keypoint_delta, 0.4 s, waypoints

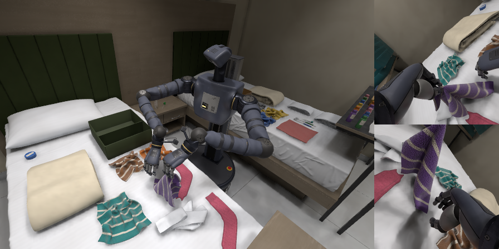R -123 790 681, 0 100 1, -27 1 -96, 35, tips 13 22 123, 22 71 127, 1 71 126, -13 70 122, -28 73 109. L -38 635 542, -12 99 -7, 87 14 47, 0, tips 14 -37 125, 22 -50 126, 3 -48 126, -12 -47 121, -28 -49 109. Base. Camera 1437, 4 56 83, 100 -7 0

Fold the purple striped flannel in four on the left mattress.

R508521486498500492504499500t502502501i499500499m502499500r500500500l500500500 L500500500t507456475i497525487m503513493r500500500l500500500 B500500500
